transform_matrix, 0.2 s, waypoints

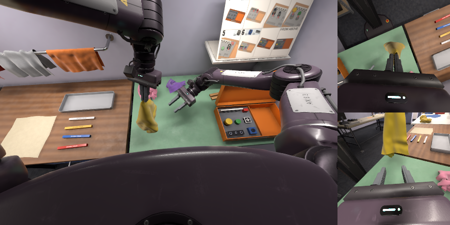R 444 -65 157, -44 82 -36, 88 47 1, 44. L 395 62 332, -30 17 -94, 48 88 0, 2. Base. Head -6 62. Camera 121 -8 708, 47 -5 -88, -10 -99 0
right matrix: -0.181 0.881 -0.438 0.444 0.312 0.473 0.824 -0.065 0.933 0.013 -0.360 0.157; gripper: 0.044
left matrix: -0.823 0.482 -0.300 0.395 0.453 0.876 0.165 0.062 0.343 0.000 -0.939 0.332; gripper: 0.002
base: 0.000 0.000 0.000
head: -0.101 1.079

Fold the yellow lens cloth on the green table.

right matrix: -0.223 0.815 -0.534 0.445 0.309 0.579 0.755 -0.049 0.925 0.004 -0.381 0.166
left matrix: -0.696 0.671 -0.256 0.390 0.630 0.741 0.232 0.068 0.345 0.000 -0.938 0.325; gripper: 0.004
base: -0.001 0.000 0.001
